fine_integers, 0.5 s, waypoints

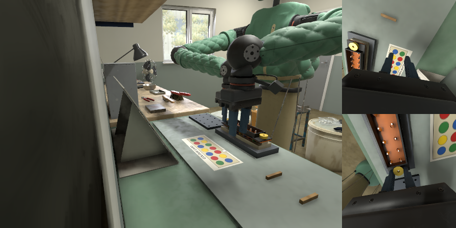R 700 216 936, 0 0 -100, 97 -23 0, 24. L 889 409 992, 0 0 -100, 100 -10 0, 31. Base. Camera 1299 707 1193, -50 -81 -30, -84 54 -3
70021,21625,93598,24572,19542,-80,2447,88855,40890,99196,23259,21109,-50,3066,0,0,0

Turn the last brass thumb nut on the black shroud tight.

69904,21664,93627,26227,17347,-26,0,88853,40917,99171,23258,21108,-54,3066,-8,-7,0
